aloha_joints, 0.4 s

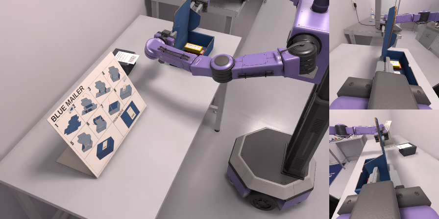R joints 77 47 95 63 7 -79 -74, 629 -173 180, 10 97 -21, 100 -9 4, 31. L joints 75 23 103 42 2 -90 -71, 651 58 179, -7 -98 -20, -99 9 -8, 5. Torso joints 710. Base. Camera 171 1344 1060, 27 -65 -72, -93 -38 0
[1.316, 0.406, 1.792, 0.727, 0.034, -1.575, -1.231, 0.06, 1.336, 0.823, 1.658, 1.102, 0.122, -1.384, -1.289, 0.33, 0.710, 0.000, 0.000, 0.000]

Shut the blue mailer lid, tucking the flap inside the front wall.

[1.124, 0.668, 1.926, 1.225, -0.185, -1.226, -1.745, 0.05, 1.602, 0.981, 1.539, 1.408, -0.162, -1.228, -0.939, 0.07, 0.709, 0.000, 0.000, 0.000]
